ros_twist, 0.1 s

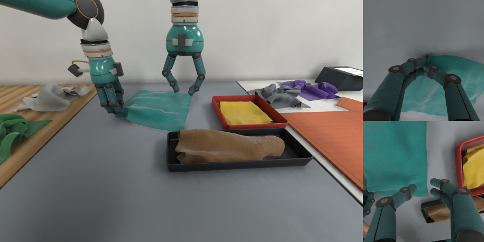R 549 -7 93, -1 0 -100, -18 -98 0, 27, tips 0 -23 145, 12 22 146, -12 22 146. L 533 195 32, 0 0 -100, 100 2 0, 0, tips 0 7 146, 12 -4 147, -12 -5 147. Base. Head 0 38. Camera 194 0 248, 79 0 -62, 0 -100 0

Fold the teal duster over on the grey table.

right_twist: {linear: {x: -0.015, y: 0.048, z: 0.002}, angular: {x: -0.01, y: -0.03, z: -0.20}}
right_gripper: {position: 0.028}
right_thumb: {thumb_x: 0.000, thumb_y: 0.000, thumb_z: 0.000}
right_index: {index_x: 0.000, index_y: 0.000, index_z: 0.000}
right_middle: {middle_x: 0.000, middle_y: 0.000, middle_z: 0.000}
left_twist: {linear: {x: -0.040, y: 0.079, z: 0.001}, angular: {x: 0.00, y: 0.00, z: 0.00}}
left_gripper: {position: 0.000}
left_thumb: {thumb_x: 0.000, thumb_y: 0.000, thumb_z: 0.000}
left_index: {index_x: 0.000, index_y: 0.000, index_z: 0.000}
left_middle: {middle_x: 0.000, middle_y: 0.000, middle_z: 0.000}
cmd_vel: {linear: {x: 0.000, y: 0.000}, angular: {z: 0.00}}
head: {pan: 0.00, tilt: 0.00}
